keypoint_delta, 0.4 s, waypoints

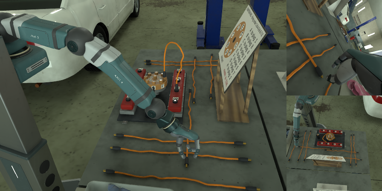R 124 750 706, 3 95 -30, 100 -5 -4, 16, tips 15 25 125, 16 68 126, 7 43 74. Base. Camera 1660, -4 55 84, 100 7 0

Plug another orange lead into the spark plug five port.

R494542515500501503491503504t500500500i500500500m499500500
